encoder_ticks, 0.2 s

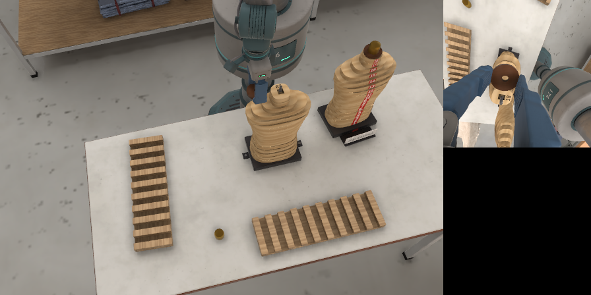R joints 24 14 121 0 51 -109, 398 -165 388, -10 4 -99, -99 8 10, 46. Torso joints 262. Base. Camera 1042 -409 1283, -47 10 -88, 29 96 -5
2320,2204,3429,2043,2628,812,46,262,0,0,2048

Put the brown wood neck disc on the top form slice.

2230,2154,3448,2051,2663,885,37,262,0,0,2048
